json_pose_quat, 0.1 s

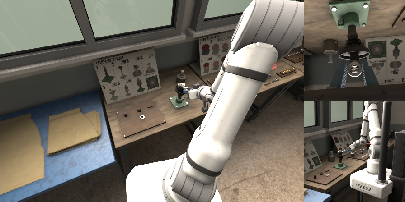R 523 -185 992, 78 18 -60, -21 98 1, 28. Camera 0 135 1575, 63 -12 -76, -19 -98 0
{"arm": {"position": [0.523, -0.185, 0.992], "rotation": [0.446, -0.094, 0.888, 0.053], "gripper": 0.028}}

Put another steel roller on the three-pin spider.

{"arm": {"position": [0.528, -0.184, 0.978], "rotation": [0.451, -0.090, 0.886, 0.053], "gripper": 0.001}}
